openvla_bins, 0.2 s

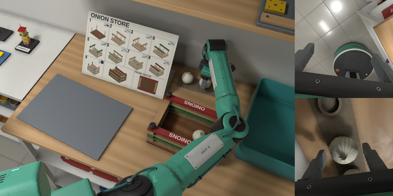R 270 -80 1307, -2 59 81, -41 73 -54, 70. L -720 60 980, -2 58 81, 91 -32 25, 110. Base. Camera 1060, 2 -58 -81

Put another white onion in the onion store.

128 133 135 128 128 128 162 128 128 128 128 128 128 255 128 128 128
